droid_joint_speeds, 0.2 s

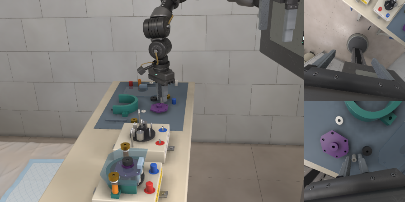R joints 94 52 -124 112 -61 -9 -60, 436 -372 23, 0 0 -100, 45 -89 0, 23. L joints 144 27 -83 144 -59 51 -135, 255 142 403, 0 0 -100, 0 -100 0, 110. Torso joints 827. Base. Camera 684 932 623, -14 -90 -42, -98 18 -4

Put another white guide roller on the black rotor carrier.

[0.00, -0.01, 0.00, 0.01, 0.00, -0.01, 0.02, 1.00, 0.00, 0.00, 0.00, 0.00, 0.00, 0.00, 0.00, 0.00, 0.000, 0.000, 0.000, 0.00]
